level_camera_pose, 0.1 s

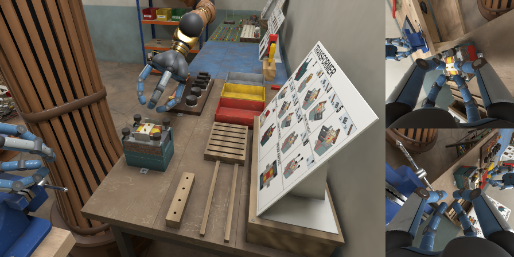R -346 357 381, 45 71 55, 86 -50 -6, 27, tips 0 -23 178, 23 0 179, 0 24 179, -23 0 179. L -131 357 644, -45 71 -54, -23 50 84, 35, tips 0 28 179, 27 0 179, 0 -28 179, -28 0 178. Base. Camera 542, 0 58 82, 100 0 0
R414589345545571555586450494027t500500500i500500500m500500500r500500500 L467589411455571446477550584035t500500500i500500500m500500500r500500500 B500500500

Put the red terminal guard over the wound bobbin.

R413589345545571555586450494027 L469589412456571446477549584036t500501500i501500500m500499500
